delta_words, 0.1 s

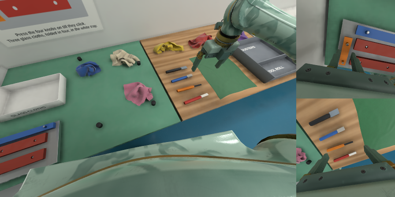R 273 341 350, 0 100 0, 99 0 17, 110. L -647 421 -52, 0 100 1, 94 0 34, 33. Base. Head -10 62. Camera 1282, 0 88 47, 100 0 0

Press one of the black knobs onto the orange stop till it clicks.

R right 0 L left 1 up 10 tipaway 0 B500500500
